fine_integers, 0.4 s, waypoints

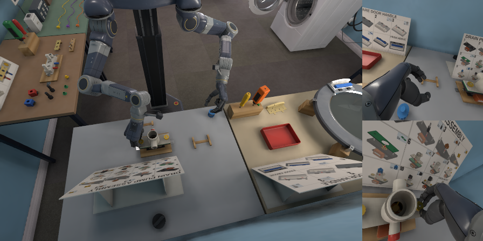R 579 -136 84, 0 0 -100, 84 -54 0, 10, tips 7 35 122, 23 62 125, 7 58 123, -10 42 56, -22 42 51. L 487 254 153, 28 -67 -69, -92 -38 0, 36, tips 16 -21 124, 24 -72 125, 7 -72 126, -10 -40 66, -22 -39 59. Base. Camera 939 -20 863, -49 13 -86, 20 98 3
57948,-13635,8438,27559,15014,-53,953,718,3531,12191,2324,6207,12455,651,5761,12273,-969,4194,5620,-2183,4170,5087,48702,25381,15255,21093,-14141,9111,3583,1561,-2141,12433,2391,-7232,12520,668,-7217,12553,-1035,-3969,6574,-2160,-3938,5935,0,0,0

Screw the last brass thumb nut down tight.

57960,-13573,8479,27563,15006,-75,0,2702,6323,10907,2119,4499,11760,581,5131,12058,-982,4284,5532,-2142,4154,5103,48738,25453,15203,21080,-14125,9115,3561,1613,-2211,12412,2379,-7271,12511,626,-7282,12539,-1044,-3975,6592,-2087,-3887,5937,-5,15,11
